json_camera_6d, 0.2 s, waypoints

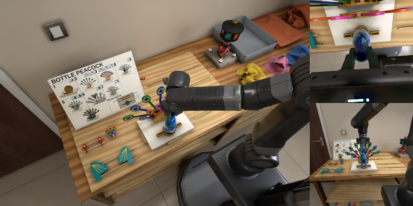R 78 54 838, -2 53 85, 88 -39 26, 27. Base. Camera 944, 2 -53 -85
{"arm": {"position": [0.078, 0.054, 0.838], "rotation": [-0.473, -0.749, 0.464, 0.881, -0.393, 0.265], "gripper": 0.027}, "base": [0.000, 0.000, 0.000]}

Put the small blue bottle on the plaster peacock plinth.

{"arm": {"position": [0.077, 0.061, 0.849], "rotation": [-0.471, -0.750, 0.464, 0.882, -0.391, 0.263], "gripper": 0.021}, "base": [0.000, 0.000, 0.000]}
